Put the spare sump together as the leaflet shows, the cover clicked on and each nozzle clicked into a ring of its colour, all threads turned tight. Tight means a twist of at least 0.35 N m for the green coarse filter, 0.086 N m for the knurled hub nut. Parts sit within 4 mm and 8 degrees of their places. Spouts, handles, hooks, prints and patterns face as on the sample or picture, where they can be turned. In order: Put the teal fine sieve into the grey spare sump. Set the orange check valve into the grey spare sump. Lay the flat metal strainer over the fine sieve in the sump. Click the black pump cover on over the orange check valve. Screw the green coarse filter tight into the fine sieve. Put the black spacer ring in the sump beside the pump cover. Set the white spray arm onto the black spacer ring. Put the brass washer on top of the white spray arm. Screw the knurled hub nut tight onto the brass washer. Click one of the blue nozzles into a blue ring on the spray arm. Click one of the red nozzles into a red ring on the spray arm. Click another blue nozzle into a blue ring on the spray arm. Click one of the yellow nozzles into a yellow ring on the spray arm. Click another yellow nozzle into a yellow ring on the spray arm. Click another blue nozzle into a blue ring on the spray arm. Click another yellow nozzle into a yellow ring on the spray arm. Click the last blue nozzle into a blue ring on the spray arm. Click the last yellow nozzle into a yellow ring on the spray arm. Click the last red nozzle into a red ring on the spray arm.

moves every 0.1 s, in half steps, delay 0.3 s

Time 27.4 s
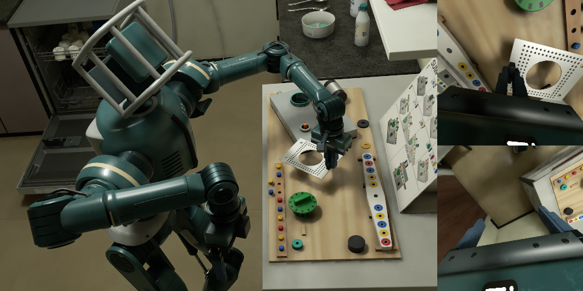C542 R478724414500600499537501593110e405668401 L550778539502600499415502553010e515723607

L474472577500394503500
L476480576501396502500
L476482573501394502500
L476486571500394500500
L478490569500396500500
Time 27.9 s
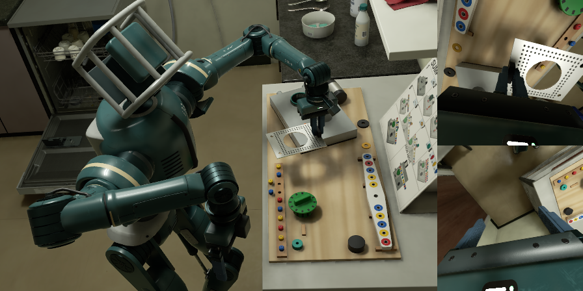C542 R478724414500600499537501593110e405668401 L542768561501600499409501459010e501719625

L478492569501396502500
L478492569501394502500
L478494569500394500500
L476494571500394500500
L476496571498396501500
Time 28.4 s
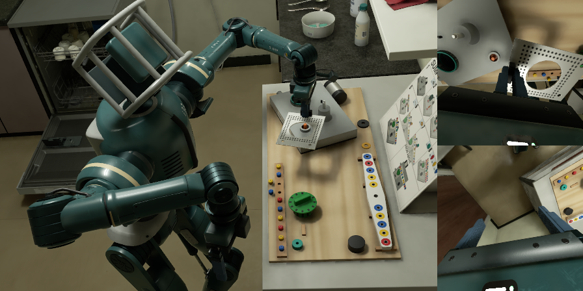C542 R478724414500600499537501593110e405668401 L536765581501600500485500401010e485717636

L476498573498396501500e435496522
L476502576501394502500e436498518
L476506576501394502500e435500516
L474516580500394500500e431496512
L473528582500398500500e431494509
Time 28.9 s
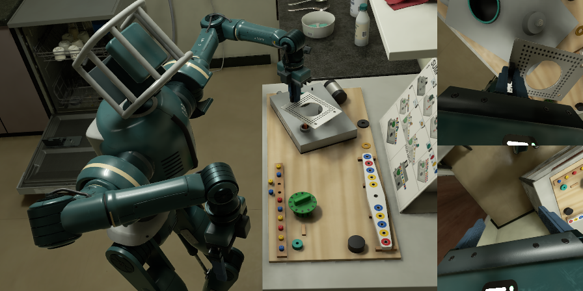C542 R478724414500600499537501593110e405668401 L529764601501600499575499434010e467716642

L473554582500408500500e440492504
L476578573500422500500e452494502
L485578547501452502500e477496501
L494564521501480502500e498502501
L498536504502494499500e503504500
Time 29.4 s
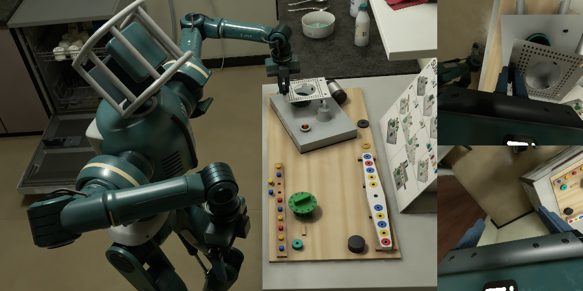C542 R478724414500600499537501593110e405668401 L522776622501600499598499518010e450714644

Le497498500
hold
hold
hold
hold
